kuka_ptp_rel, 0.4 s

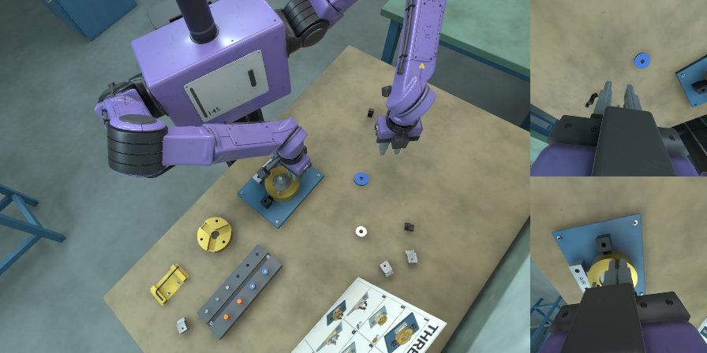R joints 123 -4 58 112 -50 -57 1, 312 67 69, 0 2 -100, 93 37 1, 6. L joints 162 50 7 126 -46 -68 30, 400 311 134, 0 1 -100, -45 -89 -1, 25. Torso joints 784. Base. Camera 678 -67 898, -44 6 -90, 43 89 -15

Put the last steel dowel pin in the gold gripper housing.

R: PTP_REL {A1 -0.20, A2 -0.24, A3 -0.26, A4 -0.15, A5 -0.27, A6 0.28, A7 -0.01}
R: GRIP(0.4)
L: PTP_REL {A1 -0.06, A2 -0.01, A3 0.03, A4 -0.05, A5 0.02, A6 -0.01, A7 -0.03}
